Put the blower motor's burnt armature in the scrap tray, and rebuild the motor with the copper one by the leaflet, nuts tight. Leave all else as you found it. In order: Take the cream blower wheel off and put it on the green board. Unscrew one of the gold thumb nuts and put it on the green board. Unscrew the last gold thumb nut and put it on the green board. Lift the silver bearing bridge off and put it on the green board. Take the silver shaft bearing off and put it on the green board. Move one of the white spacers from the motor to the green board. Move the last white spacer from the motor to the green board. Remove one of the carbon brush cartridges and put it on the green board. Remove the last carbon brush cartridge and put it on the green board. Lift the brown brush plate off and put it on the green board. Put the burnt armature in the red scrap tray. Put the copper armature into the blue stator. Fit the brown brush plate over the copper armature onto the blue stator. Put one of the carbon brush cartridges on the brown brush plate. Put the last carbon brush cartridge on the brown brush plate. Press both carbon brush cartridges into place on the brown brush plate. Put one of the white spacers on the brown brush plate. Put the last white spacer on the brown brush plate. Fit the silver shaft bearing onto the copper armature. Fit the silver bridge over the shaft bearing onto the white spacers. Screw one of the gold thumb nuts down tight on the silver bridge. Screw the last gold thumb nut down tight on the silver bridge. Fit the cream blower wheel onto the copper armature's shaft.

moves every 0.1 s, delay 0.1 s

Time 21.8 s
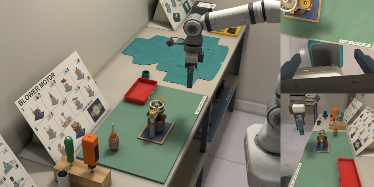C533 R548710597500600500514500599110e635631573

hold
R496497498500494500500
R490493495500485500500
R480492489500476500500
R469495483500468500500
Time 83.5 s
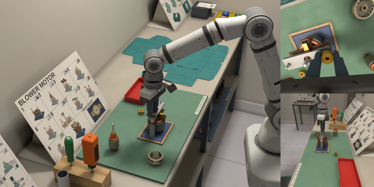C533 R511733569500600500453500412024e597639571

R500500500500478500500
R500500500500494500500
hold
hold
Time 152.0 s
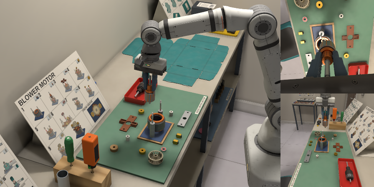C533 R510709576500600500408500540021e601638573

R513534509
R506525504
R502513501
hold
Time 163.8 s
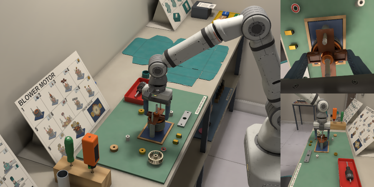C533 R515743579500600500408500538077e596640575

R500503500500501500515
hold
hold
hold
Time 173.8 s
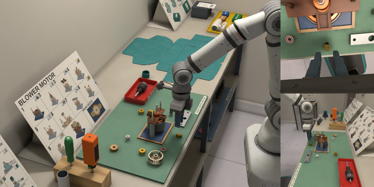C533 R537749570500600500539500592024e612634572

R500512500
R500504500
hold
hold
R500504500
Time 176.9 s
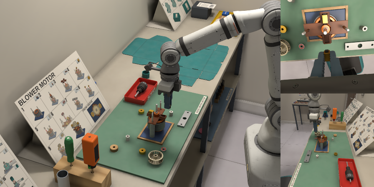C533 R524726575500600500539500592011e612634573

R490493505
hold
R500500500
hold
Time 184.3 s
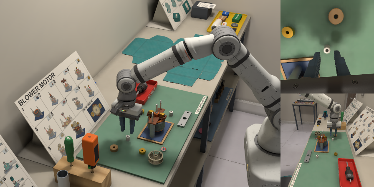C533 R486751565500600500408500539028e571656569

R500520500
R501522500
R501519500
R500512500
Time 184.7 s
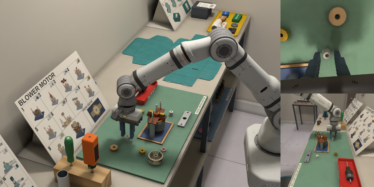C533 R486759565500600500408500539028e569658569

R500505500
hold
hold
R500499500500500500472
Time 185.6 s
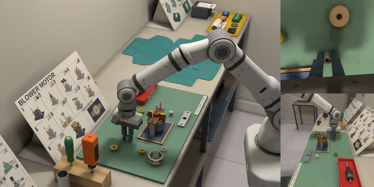C533 R486762565500600500408500539015e568659569

hold
hold
R500491500
R500480500
R502468500
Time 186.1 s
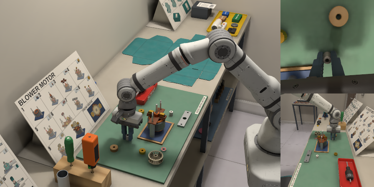C533 R486760565500600500408500539014e568658569

R504462501
R509456502
R515453503
R524454503
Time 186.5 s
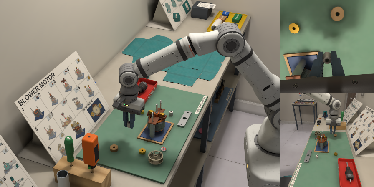C533 R489742565500600500408500539014e575653570

R531459504
R537469506
R538479506
R531492505
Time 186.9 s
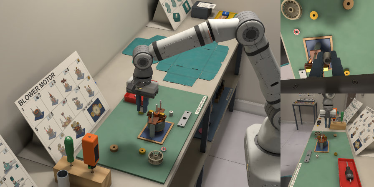C533 R503727568500600500408500539014e590643571

R522501504
R511504502
hold
R500500500
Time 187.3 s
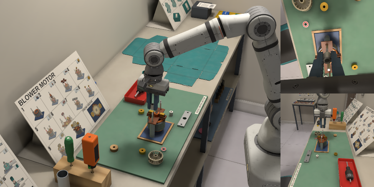C533 R511726569500600500408500539014e599638571

hold
R500501500
R500506500
R500512500
R500512500
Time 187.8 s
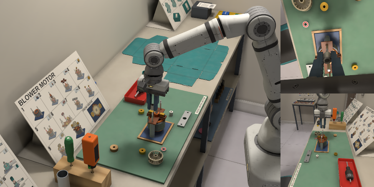C533 R511728569500600500408500539014e598639571

R500509500
R500505500
hold
hold
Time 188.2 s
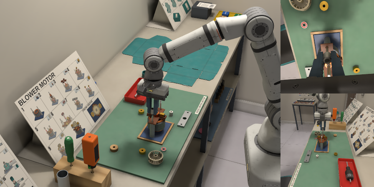C533 R510731569500600500408500539014e597639571

hold
R501504500
R501509500
R500514500
R499517500
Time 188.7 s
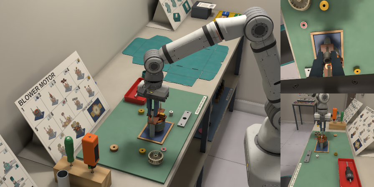C533 R511733569500600500408500539014e597639571

R500516500
R500513500
R501509500
R500507500
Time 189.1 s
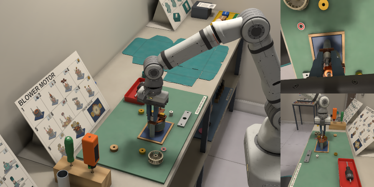C533 R511740569500600500408500539014e594641571

R500504500
hold
hold
R500501500500500500514
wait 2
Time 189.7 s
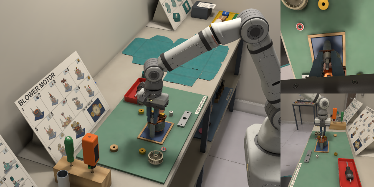C533 R511742569500600500408500539014e594641571

hold
hold
hold
R500494500
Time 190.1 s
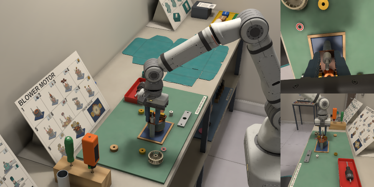C533 R511742569500600500408500539028e593641571

R500484500
R500472500
R500461500
R507462512
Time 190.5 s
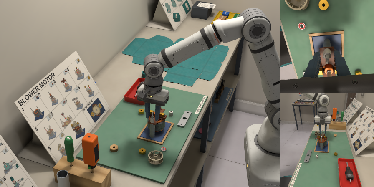C533 R510736569500600500408500539028e596640571

R519474532
R528491547
R530506552
R529519551
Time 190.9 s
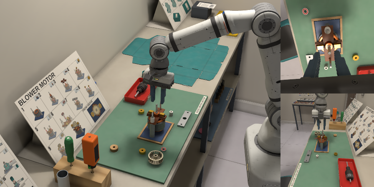C533 R519725584500600500408500539028e608635576

R528529548
R524537540
R518543530
R511542519
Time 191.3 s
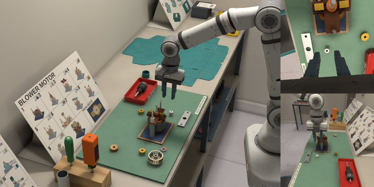C533 R529736601500600499408500539028e609635580

R505535510
R502522504
R501510501
hold
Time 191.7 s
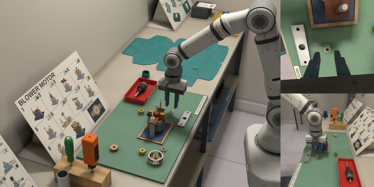C533 R532751606500600500408500539028e604637583

hold
hold
R500506500
R500513500
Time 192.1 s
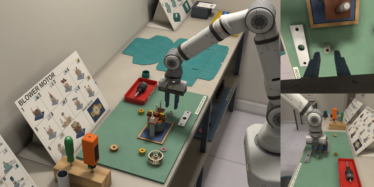C533 R532751606500600500408500539028e604637583

R500520499
R500522499
R500519499
R500512500
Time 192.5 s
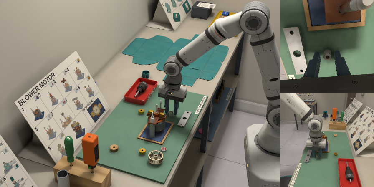C533 R532760606500600500408500539028e599639585

R500505500
R500501500
hold
R501500500500500500472
R500500500
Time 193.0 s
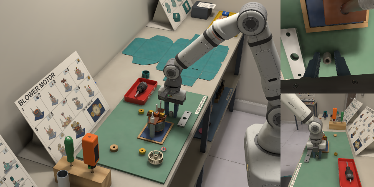C533 R532762606500600500408500539028e597640585

hold
hold
hold
hold
hold
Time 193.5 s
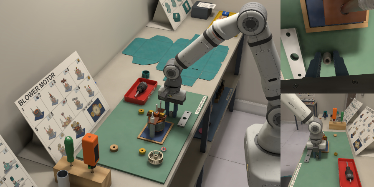C533 R532762606500600500408500539019e597640585

hold
hold
hold
R500490500
R500479500
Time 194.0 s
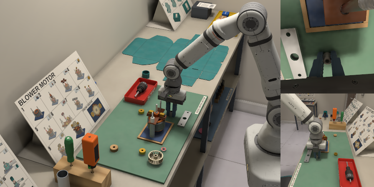C533 R532762606500600500408500539014e597640585

R500470499
R498465498
R496459495
R493455491
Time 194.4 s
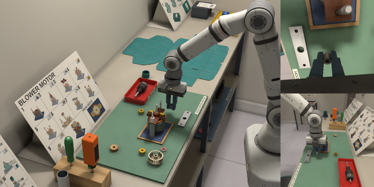C533 R531750606500600500408500539014e604637583

R489455485
R485459480
R482469476
R480478474
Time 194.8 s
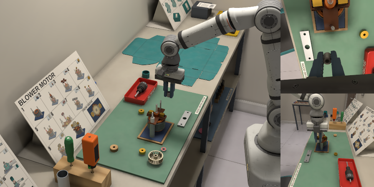C533 R526730598500600500408500539014e609635578

R482490478
R487500484
R493503491
hold
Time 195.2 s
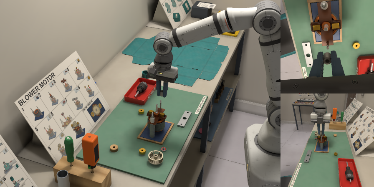C533 R519726590500600500408500539014e606636577

hold
hold
R500506500
R500512500
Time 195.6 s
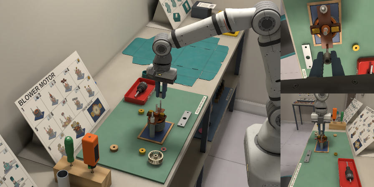C533 R519727589500600500408500539014e606636577

R500513500
R500509500
R500505500
hold
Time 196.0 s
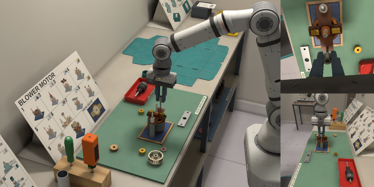C533 R519731589500600500408500539014e604637577

hold
hold
R501504500
R501510500
R500514500
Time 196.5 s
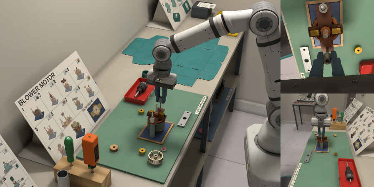C533 R519733589500600500408500539014e604637577

R500516500
R500515500
R500513500
R500510500
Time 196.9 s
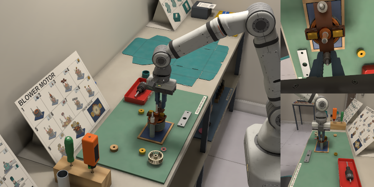C533 R519739589500600500408500539014e601638578

R500507500
hold
R500501500
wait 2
R500500500500500500514
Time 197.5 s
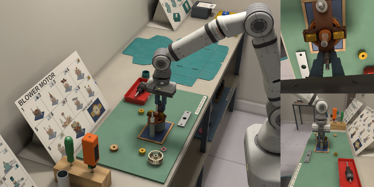C533 R519742589500600500408500539014e600638578

hold
hold
hold
hold
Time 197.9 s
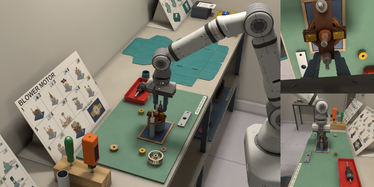C533 R519742589500600500408500539028e600638578

hold
R500495500
R500487500
R501475500
R500465500
